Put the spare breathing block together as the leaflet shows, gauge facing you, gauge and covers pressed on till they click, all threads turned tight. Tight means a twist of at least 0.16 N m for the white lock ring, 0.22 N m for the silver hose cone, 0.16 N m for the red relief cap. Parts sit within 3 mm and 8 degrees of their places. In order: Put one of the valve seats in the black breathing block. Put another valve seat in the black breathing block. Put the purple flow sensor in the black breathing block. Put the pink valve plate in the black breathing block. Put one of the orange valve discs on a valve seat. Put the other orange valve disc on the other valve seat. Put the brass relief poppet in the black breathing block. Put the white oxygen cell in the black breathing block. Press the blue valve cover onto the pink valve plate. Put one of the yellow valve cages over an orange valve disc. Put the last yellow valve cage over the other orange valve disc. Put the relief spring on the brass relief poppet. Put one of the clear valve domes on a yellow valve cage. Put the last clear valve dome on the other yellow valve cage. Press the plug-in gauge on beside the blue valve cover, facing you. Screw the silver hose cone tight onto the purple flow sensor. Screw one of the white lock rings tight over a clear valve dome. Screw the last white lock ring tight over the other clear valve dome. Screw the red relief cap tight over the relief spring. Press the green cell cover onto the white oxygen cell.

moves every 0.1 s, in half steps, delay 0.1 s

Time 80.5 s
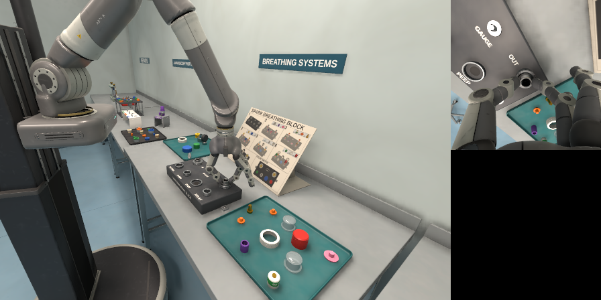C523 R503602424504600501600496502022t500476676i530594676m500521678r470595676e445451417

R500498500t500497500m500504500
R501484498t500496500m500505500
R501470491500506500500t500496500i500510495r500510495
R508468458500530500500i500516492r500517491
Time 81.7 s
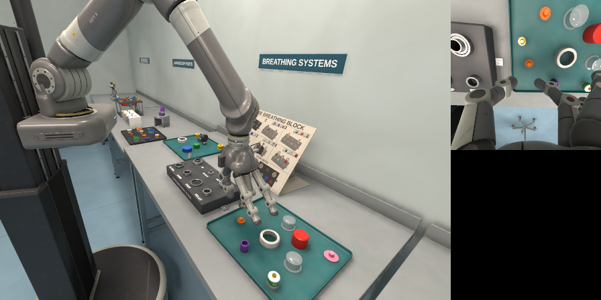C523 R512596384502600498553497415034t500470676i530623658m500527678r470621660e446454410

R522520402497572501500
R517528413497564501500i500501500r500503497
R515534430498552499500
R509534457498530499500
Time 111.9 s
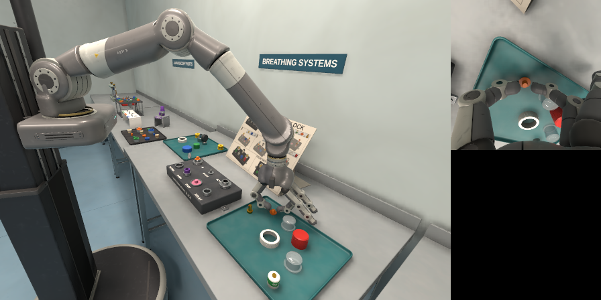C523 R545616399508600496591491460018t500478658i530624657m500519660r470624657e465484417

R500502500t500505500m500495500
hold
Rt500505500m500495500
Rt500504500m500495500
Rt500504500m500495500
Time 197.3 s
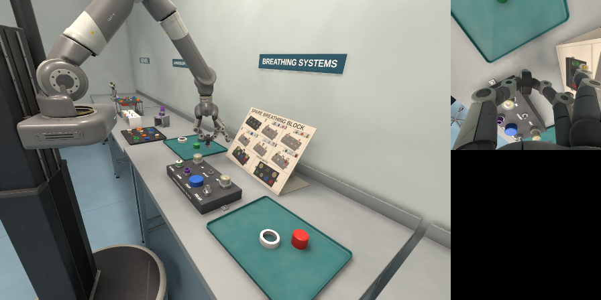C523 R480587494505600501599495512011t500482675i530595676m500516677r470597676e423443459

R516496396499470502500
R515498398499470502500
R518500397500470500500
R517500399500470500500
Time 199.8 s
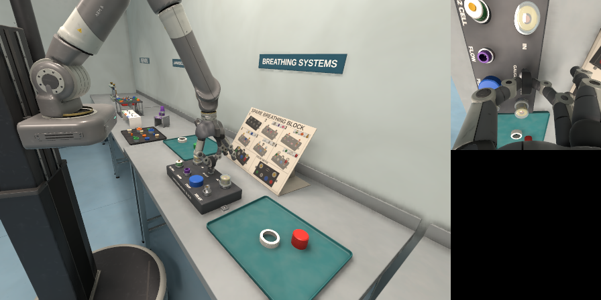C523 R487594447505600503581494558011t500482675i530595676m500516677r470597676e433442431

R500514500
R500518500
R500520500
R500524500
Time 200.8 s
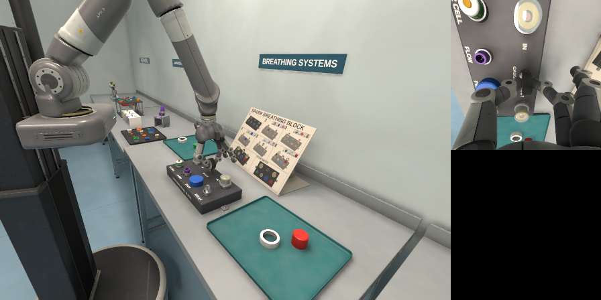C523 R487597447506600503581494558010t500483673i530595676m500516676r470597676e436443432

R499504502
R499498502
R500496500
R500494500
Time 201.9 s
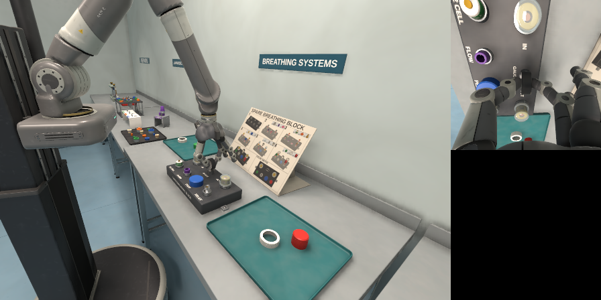C523 R487597447505600503581494558015t500480675i530595676m500518677r470597676e435443431

R500500500
R500482500
R498460503t500498500i500511494m500502500r500510494
R495446520t500498500i500517491m500503500r500516490
R492444542t500497501i500523486r500520487
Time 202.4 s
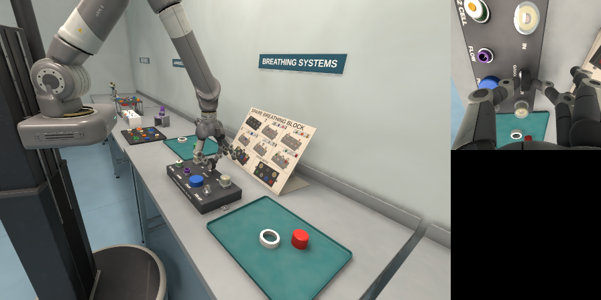C523 R487591448505600503581494558021t500477675i530600674m500521677r470602673e430439431

R490462557i500516489r500516489
R488484562i500510492m500501501r500512491
R489496556i500505496r500507494
R491498543i500505496r500504496
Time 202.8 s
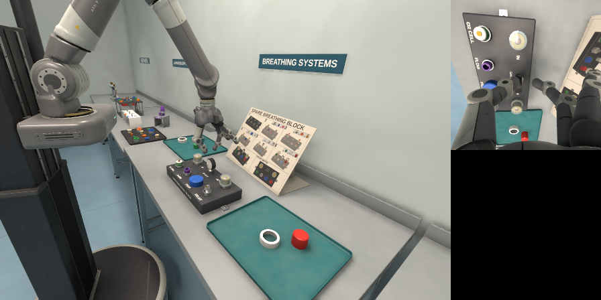C523 R485584459505600502581494558025t500475675i530618663m500523678r470620661e425437435

R494500522i500505496
R499500506i500503497r500502499
hold
hold
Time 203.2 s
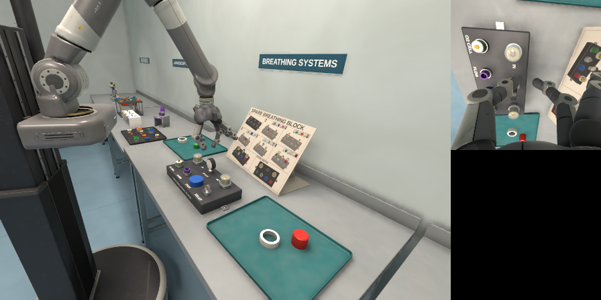C523 R484584465505600502581494558026t500475676i530623659m500524678r470624657e425437438

Rt500499501m500501500
Rt500490504i500496503m500510503r500495504
Rt500468507i500485511m500527505r500484512
Rt500448504i500474517m500549503r500475517
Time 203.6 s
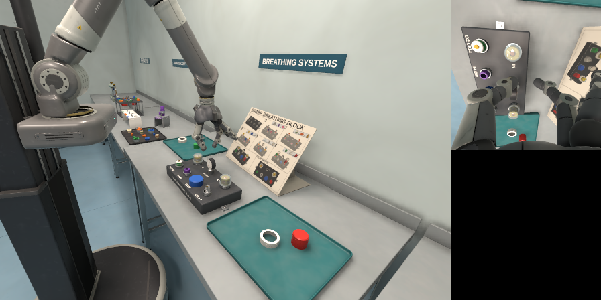C523 R484584465505600503581494558037t500470678i530622659m500529680r470622659e425437438

Rt500444497i500472516m500550498r500472516
Rm500535495
Rt500477493i500490505m500521495r500489505
Rm500511497
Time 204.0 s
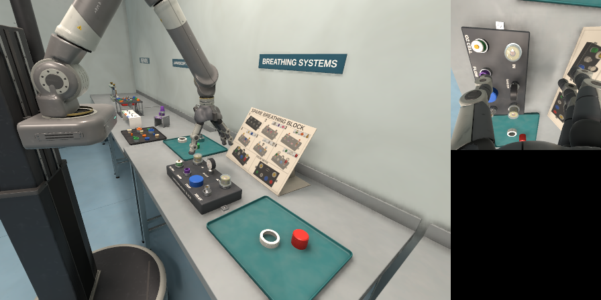C523 R484584465505600503581494558145t500414679i530593677m500582680r470593677e425437438

hold
R499498502t500502499i500495500m500497499r500495500
R497494514500492500500t500511499i500488500m500489499r500488500
R494490534500480500500i500488500m500489500r500488500
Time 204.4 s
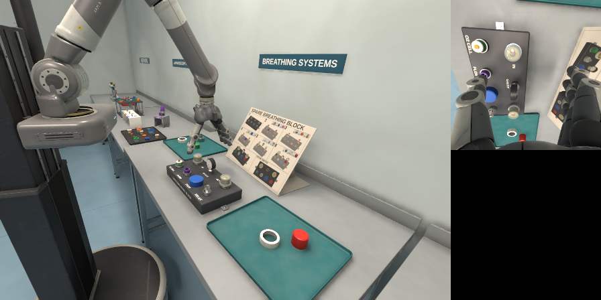C523 R484584465505600503581494559152t500410676i530587678m500587678r470587678e425437438

R488488565500462500500t500510500i500489500m500489500r500489500
R483492590500446500500t500508500i500489500m500488500r500489500
R480496604500440500500t500507500i500489500m500488500r500489500
R478500607499438502500t500506500i500489500m500489500r500489500
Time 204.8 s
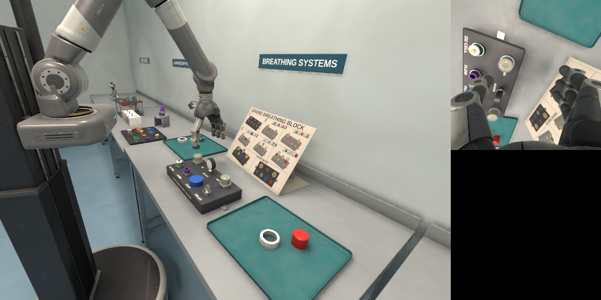C523 R481582481504600504557495582125t500423677i530572678m500571678r470571678e425437441

R478502607499436502500t500507500i500489500m500488500r500489500
R478504607500436500500t500508500i500489500m500488500r500489500
R480504608500438500500t500509499i500489500m500488500r500489500
R480506608500438500500t500509499i500488500m500488500r500488500
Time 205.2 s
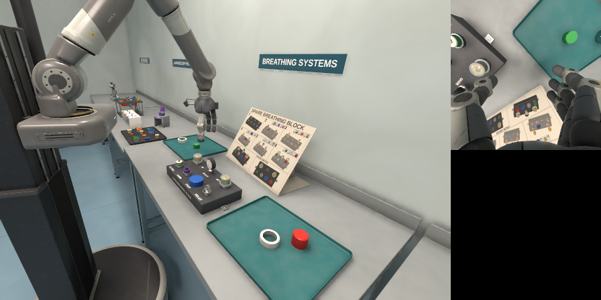C523 R476582505501600504512496599103t500431677i530558678m500557678r470558678e428442448

R480508606502436501500t500510500i500488500m500488500r500488500
R479510605502436501500t500510500i500488500m500488500r500488500
R479512605501438498500t500511500i500488500m500490500r500489500
R478516607501438498500t500511500i500495500m500495500r500495500
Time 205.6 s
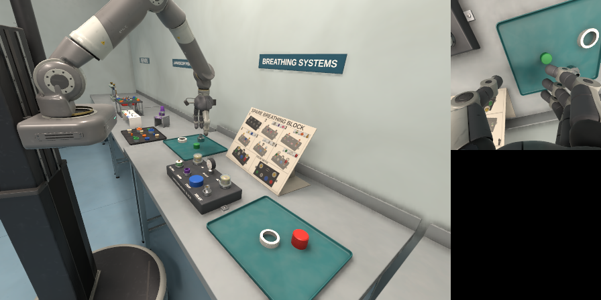C523 R471584528498600504463496593078t500441676i530544678m500542678r470544678e434451458

R479518605500438500500t500511500i500495500m500497500r500495500
R480520604500438500500t500512500m500498500
R480526604503438499500t500502500i500499500m500499500r500499500
R479532601503440499500t500508499i500495499m500494499r500495499
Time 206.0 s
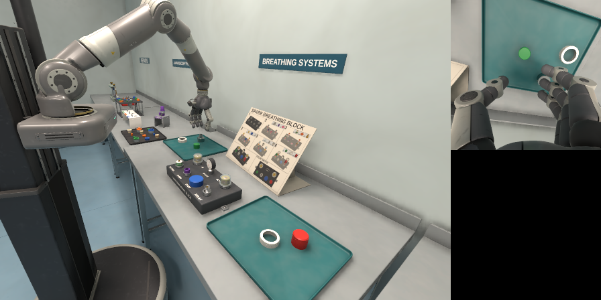C523 R466588552497600502424496565061t500454676i530538678m500538678r470538678e437464471

R484540588501448498500t500504500i500499500m500499500r500499500
R487546571501458498500t500505500
R492544542501476498500t500507499i500498500m500498500r500498500
R498534515501490498500t500502500i500501500m500501500r500501500
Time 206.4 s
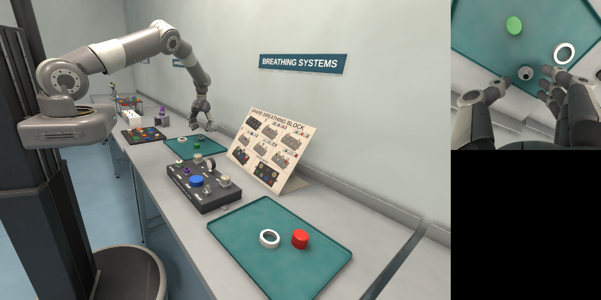C523 R462598570496600500406496534055t500459676i530537678m500536678r470537678e437481485

R501518503503498499500
R501508498m500502500
hold
hold
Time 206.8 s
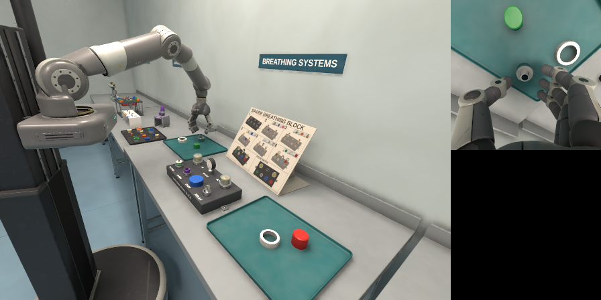C523 R462602571497600501405497532053t500460676i530537678m500537678r470537678e437485487

hold
hold
R500506500
R500516500
R500528500
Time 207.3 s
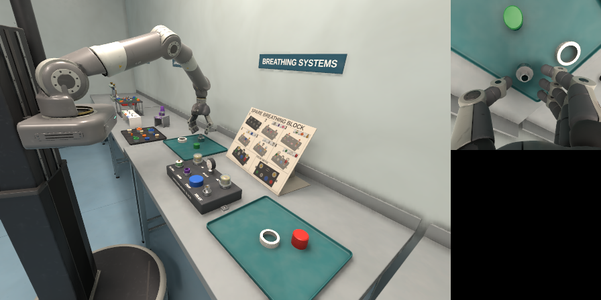C523 R462602571497600501405497532054t500460676i530537678m500537678r470537678e437485487

R501534498
R501536498
R500532500
R498524499
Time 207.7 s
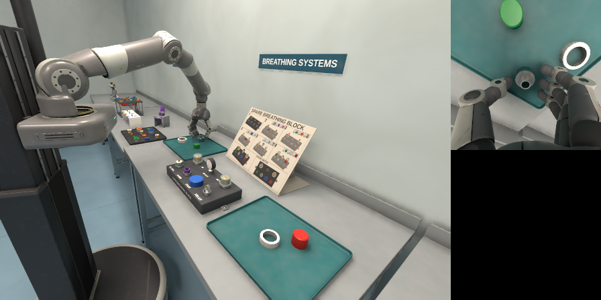C523 R462610570497600501405496532054t500460676i530537678m500537678r470537678e438490489

R500514500
hold
hold
hold
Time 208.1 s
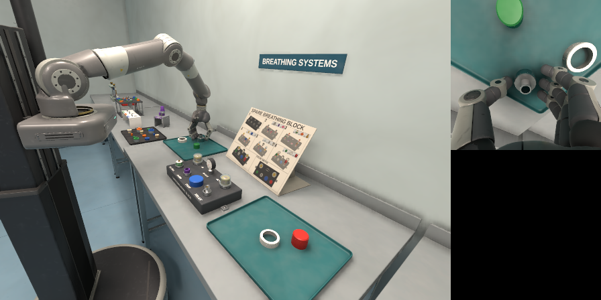C523 R462613570497600501405497532054t500460676i530537678m500537678r470537678e438492489

R500500500t500504500i500496500m500496500r500496500
R500502500t500512500i500488500m500488500r500488500
Rt500512500i500488500m500488500r500488500
Rt500512500i500488500m500488500r500488500
Rt500502499i500502499m500499499r500501499
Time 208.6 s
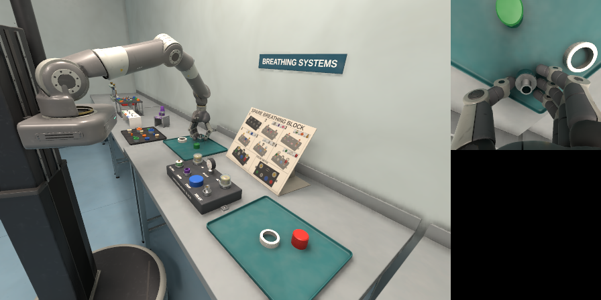C523 R462613570497600501405497532040t500467676i530527678m500531679r470527678e438492489

Rt500506497i500502499m500495498r500502499
Rt500511495i500500498m500492496r500500498
R500498500
R499482497t500512497i500495499m500488497r500495499
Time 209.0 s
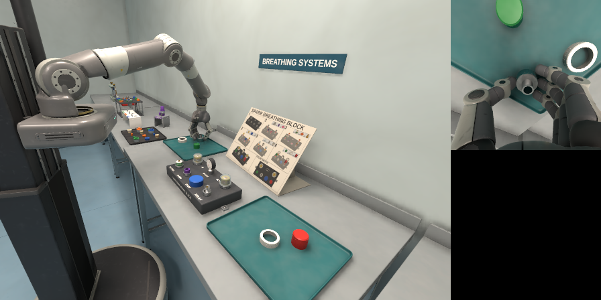C523 R462613570497600501405497532039t500470675i530526677m500533678r470526677e438492489

R500464493t500510498
R501446466500498500500m500486497
R500438436i500498500m500484497
R501442413500496500500r500499500
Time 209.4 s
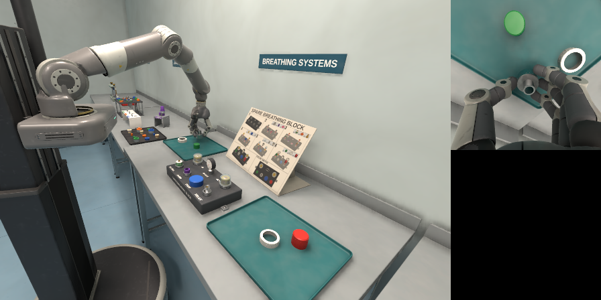C523 R462603563497600502405497531039t500472675i530522676m500534678r470522676e439480483

R499454401
R500466396499496502500
R499472393499496502500t500511497i500499500r500499500e510438423
R501476390497496501500
